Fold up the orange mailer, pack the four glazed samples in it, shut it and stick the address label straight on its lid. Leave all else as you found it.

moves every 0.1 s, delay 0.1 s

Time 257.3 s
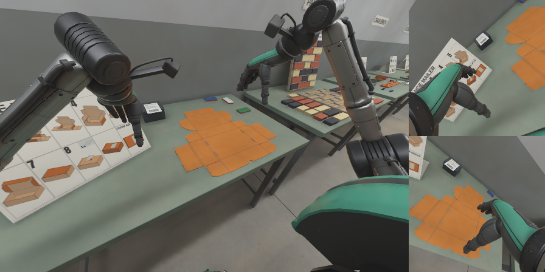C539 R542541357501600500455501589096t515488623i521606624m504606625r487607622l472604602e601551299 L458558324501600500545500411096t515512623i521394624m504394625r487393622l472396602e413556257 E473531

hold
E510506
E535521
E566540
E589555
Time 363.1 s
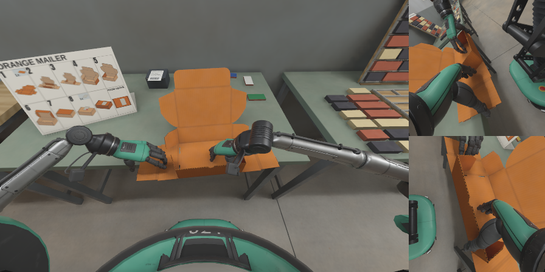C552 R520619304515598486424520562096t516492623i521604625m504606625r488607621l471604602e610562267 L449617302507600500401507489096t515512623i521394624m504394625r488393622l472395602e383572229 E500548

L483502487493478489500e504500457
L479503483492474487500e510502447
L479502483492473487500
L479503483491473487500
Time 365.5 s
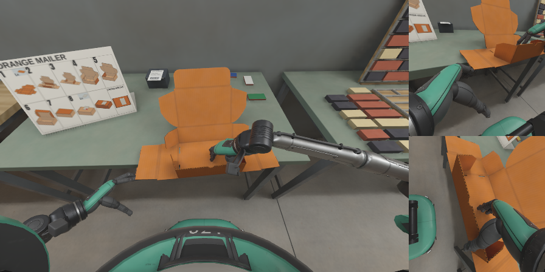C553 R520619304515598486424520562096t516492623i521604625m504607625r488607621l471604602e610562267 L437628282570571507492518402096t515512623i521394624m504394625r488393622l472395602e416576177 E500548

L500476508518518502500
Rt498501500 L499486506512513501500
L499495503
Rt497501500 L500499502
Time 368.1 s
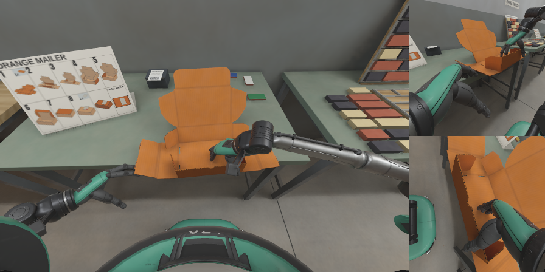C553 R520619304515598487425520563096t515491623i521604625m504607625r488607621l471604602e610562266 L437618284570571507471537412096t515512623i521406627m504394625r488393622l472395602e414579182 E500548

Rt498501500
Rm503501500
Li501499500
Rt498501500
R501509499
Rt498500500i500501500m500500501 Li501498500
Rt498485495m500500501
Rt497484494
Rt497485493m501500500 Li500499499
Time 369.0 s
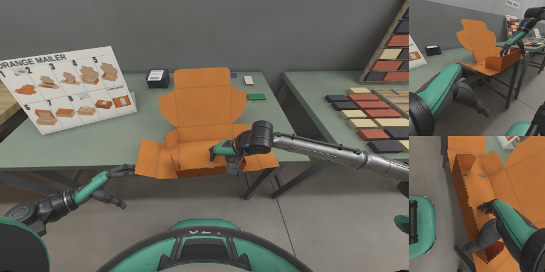C553 R520619304515598487425520563096t515487622i521605624m503607624r488607621l471604602e610562267 L437618284570571507471537412096t515512623i521404627m504394625r488393622l472395602e414579182 E500548

Rt496489493i500499500 Li500498499
Rt495492494
Rt494496496 Li500498500
Rt496500499 Li500499500
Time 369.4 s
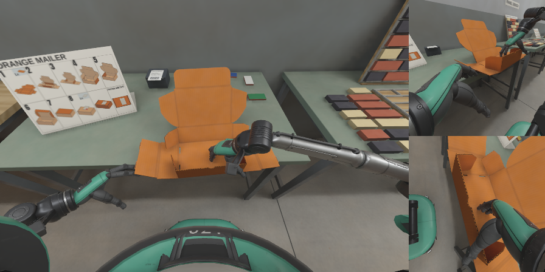C553 R519619304515598486425521562096t512468613i521604625m503606623r488607621l471604602e610562267 L437618284570571507471537412096t515512623i521404626m504394625r488393622l472395602e414579182 E500548

Rt498502501m501500502
hold
hold
Li501499500
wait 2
Li501498499
Li501497499
Li501498499
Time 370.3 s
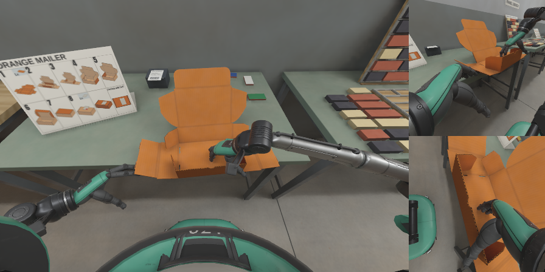C553 R519619304515598486424520562096t511468612i521604624m503606623r488607621l471604602e610562267 L437618284570571507471537412096t515512623i521403626m504394625r488393622l472395602e414579182 E500548

Li500498500
Li500499500
hold
hold
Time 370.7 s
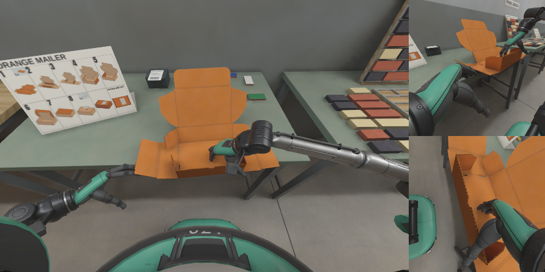C553 R519619304515598486424520562096t511468612i521604624m503606623r488607621l471604602e610562267 L437618284570571507471537412096t515512623i521402626m504394625r488393622l472395602e414579182 E500548

hold
hold
hold
hold
hold
hold
hold
Li501500500
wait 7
R501508498496500498500
R500508497496504498500
R499508496496508497500
R498508495496510497500t499499499 Li500499500
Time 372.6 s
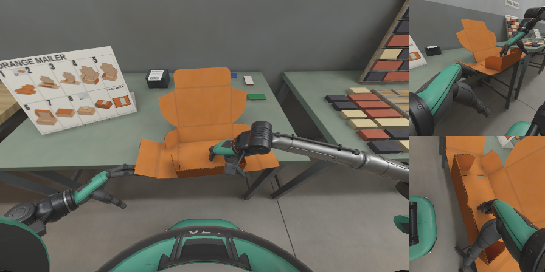C553 R519619303514598485427520565096t510468612i521604624m504606623r488607621l471604602e610562266 L437618284570571507471537412096t515512623i521403626m504394625r488393622l472395602e414579182 E500548

R498508495496510497500t498498499
R499508496496506498500
R500500501500500500500 Li501498499
hold
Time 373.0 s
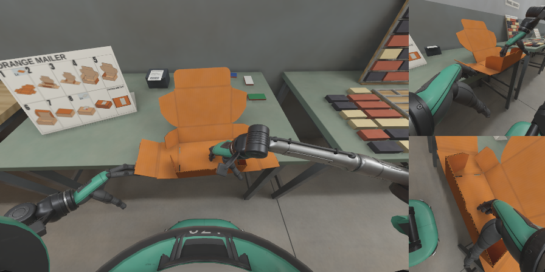C553 R518619302512598484434520573096t509470614i521604624m504606624r488607621l471604602e609564267 L437618284570571507471537412096t515512623i520403626m504394625r488393622l472395602e414579182 E500548

Rt499497497 Li501498500
Li500499500
Rt500498498 Li500501500
Rt501501501 Li500499499
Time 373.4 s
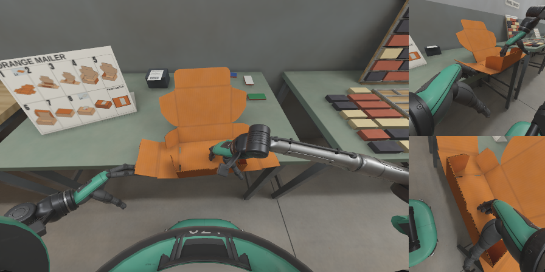C553 R518619303513598485434519572096t508467611i521604624m504606625r488607621l471604602e609564266 L437618284570571507471537412096t515512623i521402626m504394625r488393622l472395602e414579181 E500548

Rt502499500 Li500497499
hold
hold
Rt500499499 Li501499500
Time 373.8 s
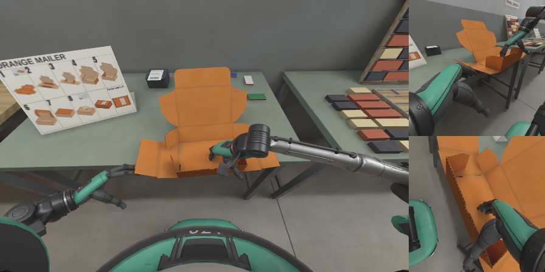C553 R518619303513598485434520572096t510466611i521604624m504606625r488607621l471604602e609564266 L437618284570571507471537412096t515512623i521401626m504394625r488393622l472395602e414579181 E500548

Li501500500
Li501501500
hold
Li500501500
Li500501501
Li500502501
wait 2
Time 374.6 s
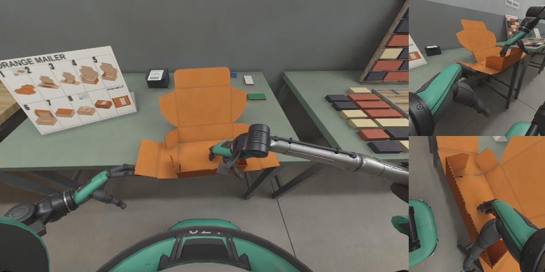C553 R518619303513598485433520572096t510466611i521604624m504606625r488607621l471604602e609564266 L437618284570571507471537412096t515512623i521404627m504394625r488393622l472395602e414579181 E500548

hold
Li500499500
hold
Li501498499
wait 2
Li500499500
